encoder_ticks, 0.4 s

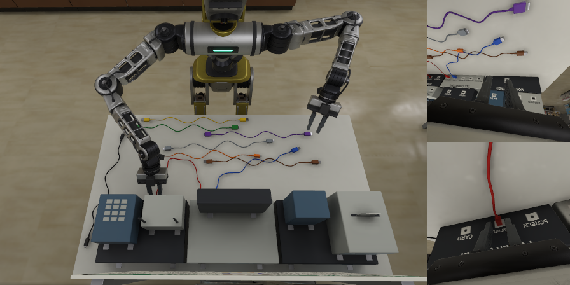R joints 78 48 -96 86 53 -49 53, 605 -268 850, 58 1 -81, -1 100 0, 28. L joints 89 109 -90 133 87 -53 5, 359 368 978, 56 -20 -80, 35 94 0, 28. Torso joints 394. Base. Camera 861 -16 1864, -44 -2 -90, -2 100 -1
2931,2597,955,3032,2655,1493,2655,28,3062,3289,1028,3564,3036,1444,2103,28,394,0,0,2048

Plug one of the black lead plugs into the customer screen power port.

2980,2756,959,3175,2873,1550,2273,28,3062,3288,1028,3564,3036,1444,2103,28,394,0,0,2048
